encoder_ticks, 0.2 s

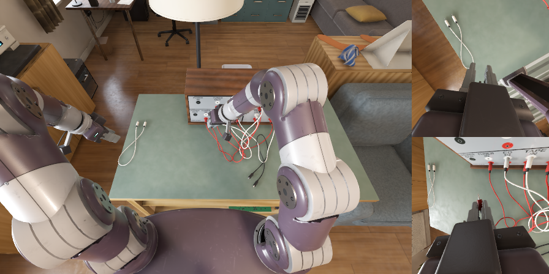R joints -11 23 28 96 65 21 -61, 528 -25 162, 31 39 -87, 28 -91 -31, 10. L joints 37 4 29 103 34 43 -103, 417 337 235, 29 -25 -92, -65 -76 0, 24. Torso joints 721. Base. Head 0 55. Camera 40 1 788, 56 0 -83, 0 -100 0
1919,2305,2362,3138,2783,2284,1353,10,2467,2091,2379,3224,2435,2537,878,24,721,0,0,2048,2047,2674

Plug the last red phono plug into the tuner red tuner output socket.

1943,2347,2340,3106,2802,2250,1445,0,2467,2092,2379,3224,2435,2537,879,24,721,0,0,2048,2048,2674
